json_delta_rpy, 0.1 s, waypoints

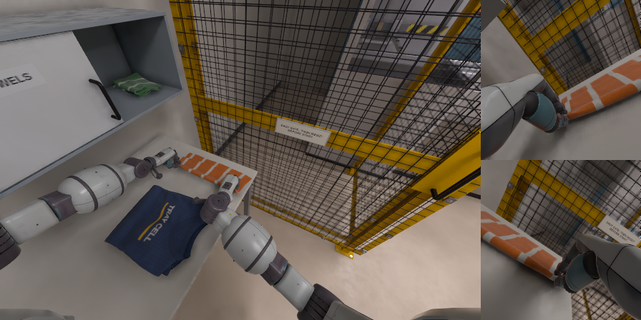R 621 35 37, 41 -18 -89, 82 -36 45, 0, tips 21 44 154, 30 63 155, 6 63 155. L 791 364 39, 37 -15 -92, -85 34 -40, 0, tips 22 -45 154, 30 -63 155, 5 -61 153. Base. Head 0 46. Camera 119 0 762, 69 0 -72, 0 -100 0

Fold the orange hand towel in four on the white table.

{"right": {"position": {"x": 0.0, "y": -0.1, "z": 0.1}, "thumb": {"thumb_x": 5.3, "thumb_y": 35.1, "thumb_z": -14.6}, "index": {"index_x": -1.8, "index_y": -24.3, "index_z": -11.1}, "middle": {"middle_x": 1.0, "middle_y": -12.1, "middle_z": -6.5}}, "left": {"position": {"x": 0.0, "y": 0.1, "z": 0.2}, "thumb": {"thumb_x": 3.1, "thumb_y": -37.0, "thumb_z": -16.0}, "index": {"index_x": -2.3, "index_y": 24.3, "index_z": -10.7}, "middle": {"middle_x": 1.4, "middle_y": 9.1, "middle_z": -5.1}}, "base": {"forward": 0.1, "left": 0.0, "turn_left": 0.0}, "head": {"pan": -0.1, "tilt": 0.4}}
